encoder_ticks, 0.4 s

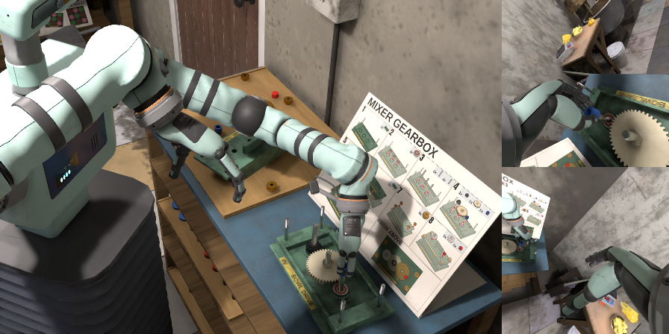R joints 126 70 -77 110 -118 107 -145, 432 -137 1312, 0 0 -100, 100 0 0, 81, tips 13 -10 103, 18 89 104, 3 90 105. L joints 61 28 -35 59 100 -84 -20, 603 102 940, 0 0 -100, -34 94 0, 14, tips 12 -26 104, 20 -52 105, 5 -54 105. Torso joints 295. Base. Camera 711 -659 1848, -28 70 -65, 93 37 0
3484,2841,1177,3301,706,3268,396,81,13,-10,103,18,89,104,3,90,105,2746,2364,1655,2720,3190,1093,1817,14,12,-26,104,20,-52,105,5,-54,105,295,0,0,2048

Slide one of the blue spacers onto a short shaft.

3484,2842,1177,3301,706,3268,396,81,13,-10,103,18,89,104,3,90,105,2741,2362,1655,2719,3185,1099,1812,0,14,-39,100,19,-46,103,5,-47,102,295,0,0,2048
